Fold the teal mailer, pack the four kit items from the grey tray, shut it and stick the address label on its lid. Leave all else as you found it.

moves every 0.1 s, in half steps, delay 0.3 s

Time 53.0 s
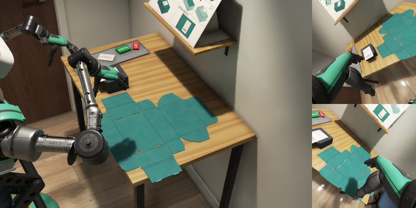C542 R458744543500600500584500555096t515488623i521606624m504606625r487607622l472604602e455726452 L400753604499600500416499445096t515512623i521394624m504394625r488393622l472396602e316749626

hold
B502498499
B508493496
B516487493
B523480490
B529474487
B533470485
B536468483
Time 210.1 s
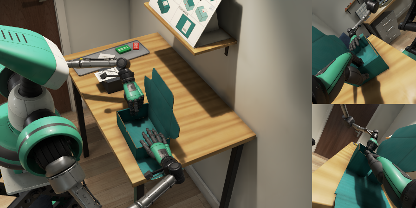C542 R500812519471583548473445579027t550606574i526641600m504654602r483645597l459624584e464783421 L478800572509598482462520591004t516466625i521446624m506446623r490455557l478458551e386765611

Rl500496504
Rt500499502l500497503
Rl499497503
Rl499498501
Rt501499501 L503500496508496507500
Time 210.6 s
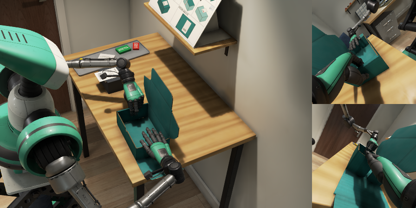C542 R500812519472583549472445578027t549605575i526641600m504654602r483645597l460623585e464783420 L478800572509598482462520591004t516466625i521446624m506446623r490455557l478458551e386765611

L504504491522496512500
Rl498498500 L504508487528496515500
Rl498498500 L504512487530498516500t504466483m499510494
Rl498499499 L504514491522498512500
Ri500499500l497500498 L506516495510500506500
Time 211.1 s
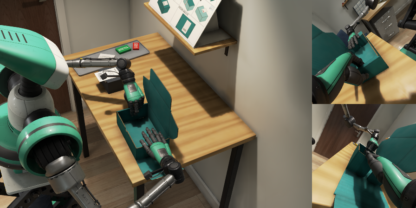C542 R500812519473583549472445578027t549605574i526641600m504654602r483645597l461622586e464783420 L478801572504600494460508591004t516465624i522446624m506446623r490456555l478458550e390763612

Rl497500498 L504514496
Rl497501497
Ri501505494l498501496 Lt505465483i500508496m499507497
Rl498501496
Rl498501496 Lt505466484i499507497
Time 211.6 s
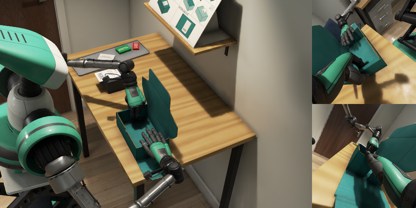C542 R499812519472583548472445579025t549606574i526638604m504654602r483645597l460624584e464783421 L478803571498600507460493591003t515465625i521447623m506447621r490457556l478458550e393762611

Rl498501496 L504516496t503472488i499504499m501504499
Rl498501496 L504520496t503477491i499502500m501502500
Ri500503496l498501496 L504524496t502480493i500501500m501500501
Rl498501495 L504528496t501482494
Rl498501496 L504532496t501483494i500501499m500500501
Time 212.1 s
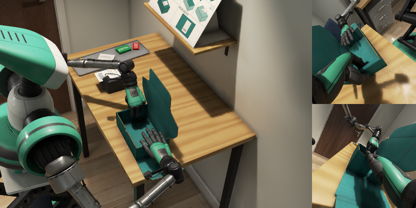C542 R499812519472583548473445579026t549606574i527640601m504654602r483645597l459626581e464783421 L478803571498600507460493591003t516465624i522447623m506447621r490457555l478458550e393762611

Rl499500497 L503534496t500484495
Rl500499499 Lt500484495i500499500m500499500
Rt501497504l501498501 L501532497t500484495
Rt501497505l502497506
Rl502498507 Lt500484495
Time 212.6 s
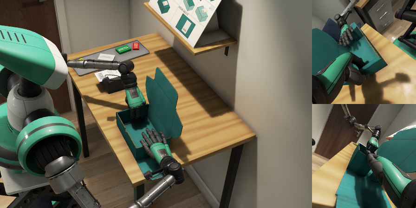C542 R499813519470583547474445579026t549607572i526640601m504654602r483645597l457628576e464783421 L478804571499600508460492591006t516468625i522447623m506446623r490457553l478458550e393763611

Rl502498506
hold
Rl501497504 Lm500499500
Rl500497504 Lt500484496i500500501
Rl500497504 L501534497
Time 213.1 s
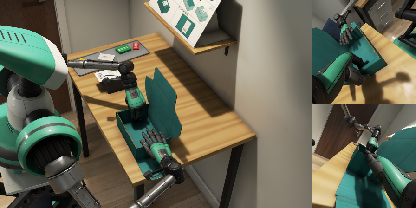C542 R499812519471583548473445579026t549606574i526640601m504654602r483645597l460626581e464783421 L479804571499600508460492591008t516468625i522445623m506445623r490457553l478458550e393763611

Rl500497504 L501540497
Rl500496505 L500542500t500484495
L498544501
Rl499496504 L498544501
Rl499497504
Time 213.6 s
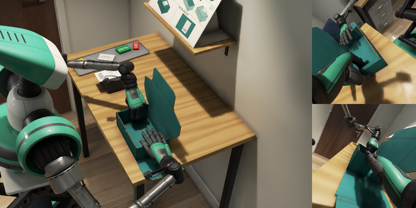C542 R499812519471583548473445579026t549606574i526641601m504654602r483645597l461624584e464783421 L479804571500600509460492591009t516469626i522445624m506444623r490457551l478458550e393763611

hold
R506504504498500501500 L506504504498500501500
hold
R504508503499500503500
Rl499498502 Lt500486496i500501499
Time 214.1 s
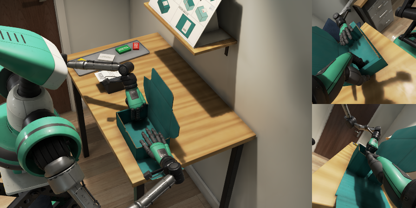C542 R499811519472583548472445579027t549605576i526641601m504654602r483645597l461623586e464783420 L479804571500599510460491591009t516469625i522445624m506444623r490457552l478458551e393763611

hold
Rl499499501
R500516500496500504500t501500500 Lt501480493i500504498m500503499r500500503l500501501
R499528498494500505500l500500499 Lt502469487i499509496m499508496
R496536497493500508500t501500499 L501506497t504463483i498512495m499511495
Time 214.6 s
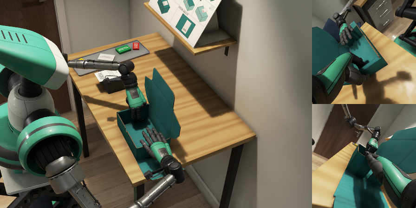C542 R500811519472583549472444578028t550604577i526641601m504654602r483645597l460621588e464783420 L480804571501600509460492591009t516468625i523444624m506444623r490457553l478458551e393763611

R496536497l499499500 L498498496489498505500t504463482i498509496m499508496l501500500
R499534498t502499500l497498500 L497492495481498507500t504463482
Rt503499501l496498500 L499492498479498502500i499509496
Rl496497501 L501496502479498497500t505462481
Rt502498503l495498499 L502496504477498494500i499508497m500506497
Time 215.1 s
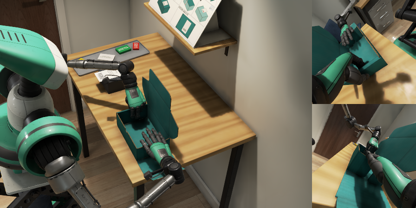C542 R500812519472583549473445579026t548606573i526641601m504654602r483645597l462624585e464783421 L479803570499600505460495591004t515467625i522448623m505448622r490456555l478459552e393763611

Rt502497503 L503496505474498493500
Rl495499498 L502498508472498494500r500501499
R498526501t504497504l497501496 L502498508477498494500
Rt502497505l499499501 L503500505485498496500m500507496
Rl500498503 L504500503t505462481i498510495
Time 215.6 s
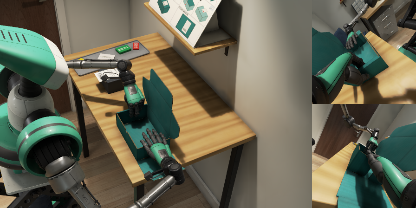C542 R500813519470583548474445579025t549607571i526641600m504654602r483645597l458624581e464783421 L478802571506599485461516591004t515467625i523447623m505448623r490455557l478459551e388765611

Rl501498505 Lm500508495
hold
Rt500496506l501497505 Li497510495
hold
Rt500496506l501496505
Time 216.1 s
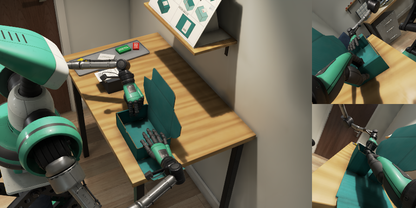C542 R500813519470583548474445579026t550607572i526641600m504654602r483645597l458625581e464783421 L478801571508598482461520590004t516467625i524447624m505447623r490455557l478459551e386766611

Rt500497506
Rt501496506l500496505 L504500498500496504500
Rt500497506 L504502491512492510500
L506506486523492515500
Rt500497505l500498503 L505510484529496517500
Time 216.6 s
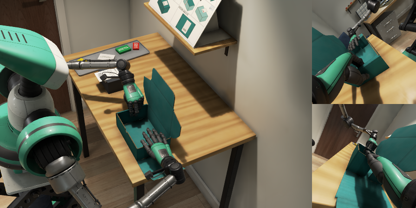C542 R500812519470583548474445579027t549606574i526641600m504654602r483645597l460623583e464783421 L478802571507598483461519590004t516467625i522447623m505447623r490455557l478459551e387766611

Rt500497505 L506512486528498515500
Rt499497505l500498503 L505518488516500510500
Rt501496505l499496505 L504520491
Ri500499500 L503520492i499507497m500506498
L503520492499500503500t505463482i499508497m500507497
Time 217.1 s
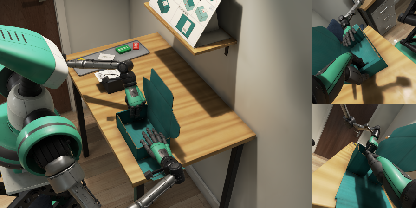C542 R500812519470583548474445579027t550606574i526641600m504654602r483645597l461624584e464783421 L478803570497600505456494590003t515467625i522449622m505448621r490457555l478459551e393763611

Rt502497504
Ri501505494
L503520492t504466485i499506497m500505498
L503524492t503471488i499503498m500503499l500499499
Rt502498503i500504495 L503528492t503475490i499501499m500501500
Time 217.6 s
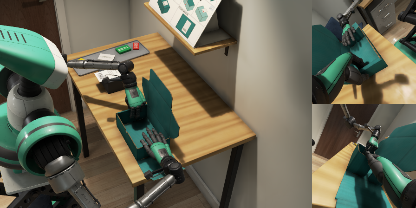C542 R500812519470583548474445579026t548605575i526638603m504654602r483645597l461623585e464783421 L478803570497600505456494590003t515467625i523449623m505449621r490457555l478459551e393763611

L503532492t502478492i499500500m500500501
L503536492t502480493i500499500m500499501
Rt502497503 L503540492t502480494i501499501
L501542493t502481495m500499501
Rt501497503l498497503 Li500499501m500499501
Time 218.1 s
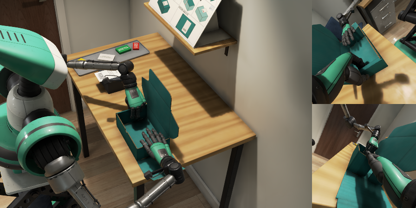C542 R499812519471583548474445579026t549606574i526641601m504654602r483645597l461623585e464783421 L478803570498600506456493590005t515469625i522448622m505448622r490457554l478458550e393763611

Rt502498504 Lt501480494
Lt501480494i500499500
Lm500499500
Rt503496504
Rt504495505 Lt501481495
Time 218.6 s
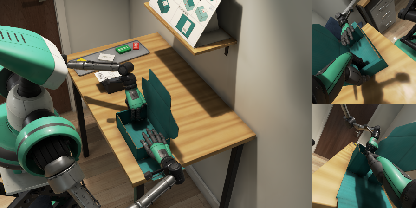C542 R499812519471583548474445579026t549607574i526641601m504654602r483645597l460622586e464783421 L479804569498600507456493590009t515471626i522447623m505447623r490457552l478458550e393764610

hold
R505504502500500500500t506495505l499498502 L506504504500500500500
Rt506495504
Rt506496503
Rt503497502 L501508497
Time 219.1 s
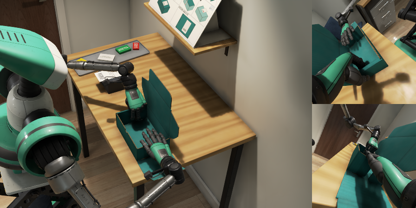C542 R500812519471583548473445579027t550605576i526641601m504654602r483645597l459622586e464783421 L479804570498600508457492590009t515470626i523446623m505446623r490457553l478458550e393763611

Rl501500500
R497518499496500502500 L501510497
R493528499495498503500l501501499 L501514497496500504500
R492534497t502499501 L498518496
R492534497t502499501 L498522496
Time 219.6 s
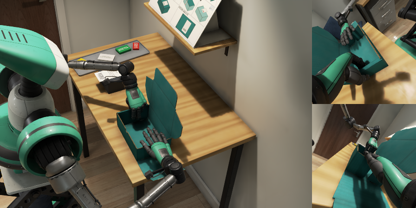C542 R500812519471582548474444579029t553603576i526641600m504654602r483645597l460622586e464783421 L479804570499600508456492590009t515469626i523445624m505445623r490457554l478458550e393763611

Rt501499501 L498526496
Rt500499502 L498530496
R497530499 L496534496496498504500
Rt502498504l499498503 L496536496
L496540496495500507500
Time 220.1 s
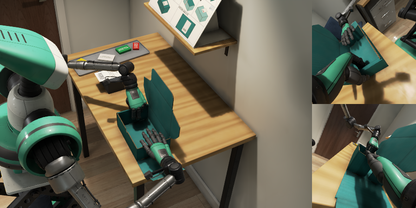C542 R499812519470583548473445579026t549606573i526641600m504654602r483645597l461624583e464783421 L480804570499600508457492590009t515470626i523445623m505445623r490457553l478458550e393763610

R500528500495500503500t502497505l499496504 L494544496
Rl499497504 L494548496495500507500
Rt501496505l499496504 L491550496
Rl498496504 L491552496
Rt503496505
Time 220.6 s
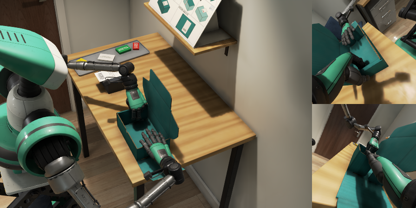C542 R499812518471583548473445579025t549607573i526641600m504654602r483645597l461624584e464783421 L480805569499600508456492590011t515471626i523446623m505445623r490457552l478458550e394764610

Rt506495506
R506504504500500500500l499497503 L506504504500500500500
Rt505494506
hold
Rt502497503i500499500l500499502
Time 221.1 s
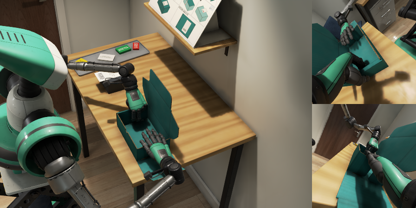C542 R499812518471583548473445579027t550605575i526641600m504654602r483645597l460621587e464783421 L479805569498599510457490590010t515471626i523446623m505445623r490457552l478458550e394764610

Rt500499503
Ri500503496l501501500
R497516499t500499501i501505494l501500501 Lt501479493i500502499m500502499r499500503l501501501
R497528499495500503500t501499500l501502497 Lt503468487i499507497m500507496r499501503
R495538498493500504500t502499500 L499508498495500503500t504460482i498511495m500511494
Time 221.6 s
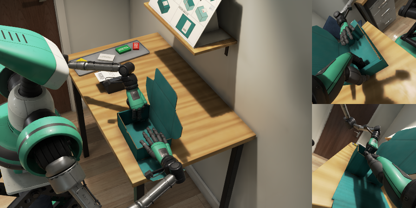C542 R500811519471582549473444579028t553603578i526638603m504654602r483645597l459621587e464783421 L480804570500599510457491590010t515470626i523445624m505445623r490457553l478458550e394764610

R496536497t502498501l500500499 L496498497487498506500t505460481
Rt502498502i500503496l500498502 L491490496480498505500t505460481i498508497m499507497r500500502
Rl499497504 L492490497478498500500i499505498m499505498
Rt502497504 L496492502478498496500
R496530500t501497505 L502496504477498494500t506461481i499507496m500506496
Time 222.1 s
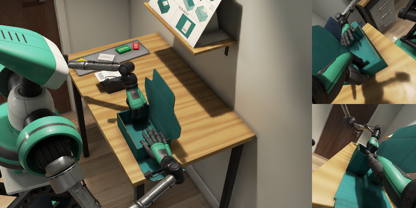C542 R500812519470583548474445579026t550606573i527640601m504654602r483645597l461624583e464783421 L479803569498600505457495590004t513469625i522450622m506450621r490456555l478459551e393764610

Rt500497505l498497504 L503496505474498493500
L502498508473496491500
Rt500497505l498496505 L502498508476496492500i499507497
Rt500497505 L503500505484498495500
Rl499495506 Li498509496m499508495
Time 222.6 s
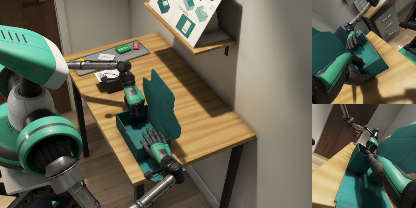C542 R500812519471583548473445579026t550606573i526640601m504654602r483645597l460625582e464784421 L478802569505599486457515589004t514468625i523448622m506448622r490456557l478459551e387766611

Rt500497505l499495506 Lt505462482
Rl499495506
hold
Rt500498505l499494506
Rt500498504l499493507
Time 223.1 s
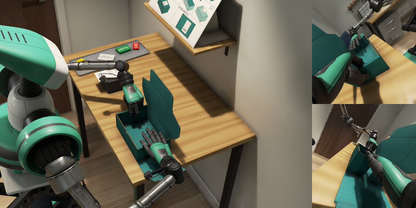C542 R499812519472583548473445579026t548606574i526640601m504654602r483645597l460624584e464784421 L478802569508598481458521588004t515467625i523447623m504447623r490455557l478459551e385767610

Rt500497504
Rt500497504l499497502
Rt503496505l498498501
Rt505495505l498499500
Rt505495506l499499501
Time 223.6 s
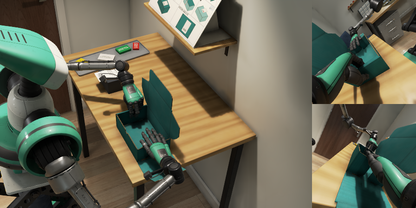C542 R499812519471583548473445579026t547607574i526640601m504654602r483645597l460620588e464784421 L478802569508598481458521588004t515467625i523447623m504447623r490455557l478459551e385767610

Rt504495506 L502502499503498505500
L500504496514498511500
Rt503495506 L500508491524498517500
L501512488530498519500t504464483i498511495
L502516490526500516500
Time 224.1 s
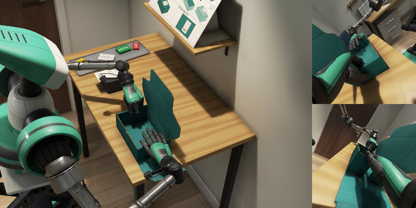C542 R499812519471583548473445579027t550606574i526641601m504654602r483645597l460621586e464784421 L478802569504599489457512589004t515466625i523447623m504447623r490456556l478459551e387766611

Rt502496506 L501520493
Rl499498502 L500522496504500504500
Rt501496506 L498522496
Rt500496505
Rt501496505 Lt506463482i498509496m501508497
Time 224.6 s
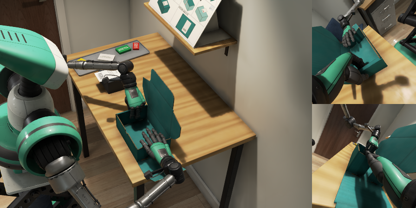C542 R499812519471583548474445579027t550606575i526641601m504654602r483645597l460621586e464783421 L478803569497600504456495589003t514466625i522448623m504448621r490457556l478459551e392764610

R499532498t501496505l499499502
Rt501497506 Lt506464483
L500524496t505470487i500506498m500505498
Rl499499502 L500530496t504475490i500504499m500503499
Rt499497505 L498534496t503478492i500502499m500502500
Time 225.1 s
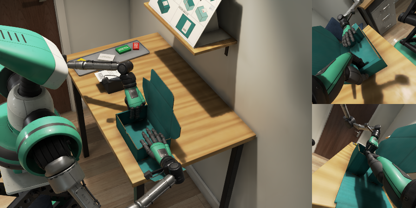C542 R499812519471583548473445579027t549606574i526641601m504654602r483645597l460623585e464784421 L478803569497600505456495589003t514466625i521448623m506447622r490457556l478459551e392764610

L498536496t503480493i500501499m500500501
Rt500496505l499497504 L498540496t503481494
Rt505494506l499496505 L498544496t503482494i500500501
Rt506494506 L498544496t502483495m500499500
Rt508494505l498496505 Li500499500
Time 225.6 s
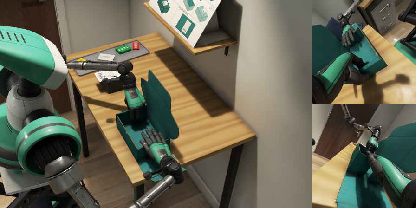C542 R499812519471583548473445579026t547607574i526641601m504654602r483645597l460625583e464784421 L478803569498600505456494590005t514467625i522447623m506447623r490457554l478459551e393764610

Rl498495505
Lt502482495
Rl498497503 L496540500
Rl498499501 Lt502483495i500500501
Rt506496504l498499500
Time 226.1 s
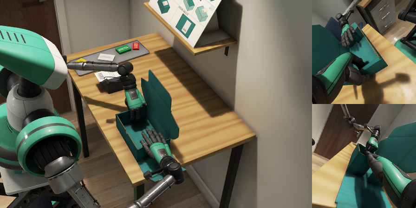C542 R499812519471583548473445579027t548605575i526641600m504654602r483645597l460621587e464784421 L478804568499600506456494590008t514469625i522446623m506446623r490457553l478459551e393764610

Rl498499500
Rl498499501
hold
R505504502500500500500 L506504504500500500500
Rt505495505
R504508503
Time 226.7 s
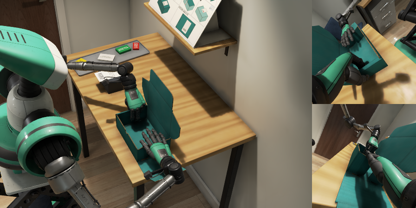C542 R499812519470583548474445579027t550606574i526641600m504654602r483645597l460624584e464784421 L478804568499600507456494590008t514469625i522446624m506446623r490457552l478459551e393764610

Rt503497502l500498502 Li500501499
Rt503497502l501498502
R497518499496500502500 L501510497
R494530496l501500500 L499514498497500504500
R491536496494498501500t503498501l501500501 L499518498496500504500
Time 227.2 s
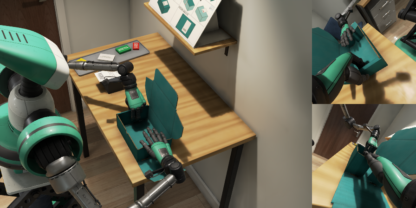C542 R500811519471583548474445579030t553602577i526641600m504654602r483645597l458622586e464784421 L479803569500600508456493590007t515467625i523445624m506445623r490457554l478459551e393764610

Rt503498501i500499500l501499501 L497522499t501485496
R496534497t503499501 L497526499
Rl499498502 L497530499496498506500
Rt502498502i501505494l499497503 L495534498
Rt501498503l498498502 L495536498
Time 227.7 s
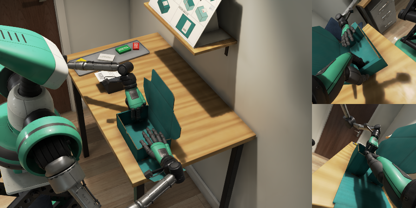C542 R500812519471583547474446580027t551605574i526639602m504654602r483645597l461624584e464783421 L479803569500600507457494590007t515468625i523446624m506445623r490457554l478459551e393764610

Rt501497504l498497503 L493540499
Rt501497504l498499502 L493544499495500507500
Rt501497505 L491548500
Ri500503496l499497504 L491552500t502483495
Rt502497505 L489554501496498509500
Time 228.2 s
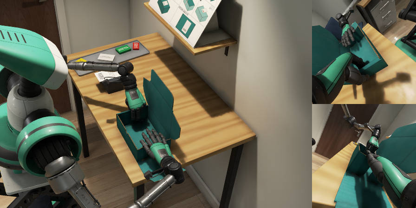C542 R499813518471583547473446580025t549607572i527640601m504654602r483645597l460623584e464783421 L479804569500600507456493590008t515468625i523446623m506446623r490457553l478459551e393764610

hold
Rt502496505l499495505
Rt502496506l499495505
Rl499496505
R506504504498500501500 L506504504498500501500
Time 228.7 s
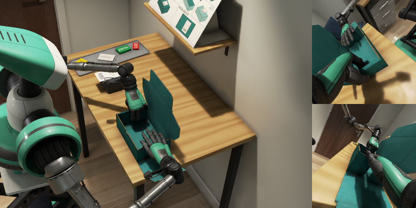C542 R499812518471583547473445579025t548607573i526640601m504654602r483645597l460623584e464784421 L479804568499600508456492590009t515470626i523446623m506446623r490458551l478459551e393765610

Rt503496505
R504510504499500503500l500496504 Lt501484495
Rt501497503l500499501 L500510500
Rt500498502
R500512500l500501499
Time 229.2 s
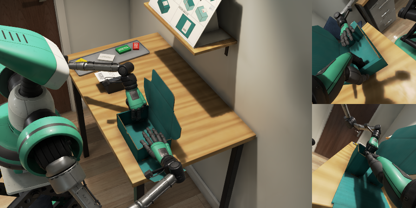C542 R500811519472583548473445579028t551604577i526640601m504654602r483645597l460620588e464784421 L479804569500600509457492590007t515467625i523445624m506445623r490457554l478459551e393764610

Rt500499502l500501499
Rl500501499 Lt500489497r500500501
R499516498t500500501l500499500 L501504502t500496499
R500518500l500499500 L499500503t500501500i500499500m500499500
R498518501t500500499 Lt500501500i500498500m500498500
